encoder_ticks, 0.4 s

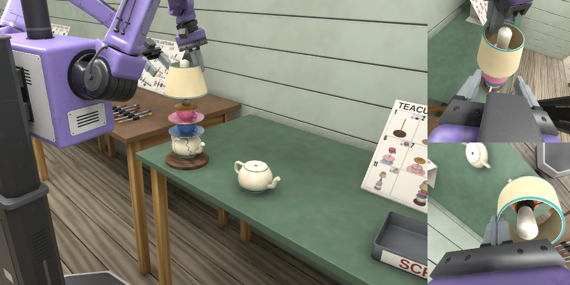R joints 162 17 30 108 -21 -78 25, 482 -182 342, 18 -21 -96, -63 72 -28, 5. L joints 151 14 28 112 59 -46 -97, 449 -38 324, -1 -82 -57, -100 1 0, 75. Torso joints 696. Base. Camera -458 -942 594, 74 55 -40, 60 -80 0
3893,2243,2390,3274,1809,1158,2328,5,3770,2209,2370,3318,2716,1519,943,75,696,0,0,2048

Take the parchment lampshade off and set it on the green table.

3921,2253,2420,3209,1875,1037,2335,0,3770,2208,2370,3317,2716,1520,943,75,696,0,0,2048
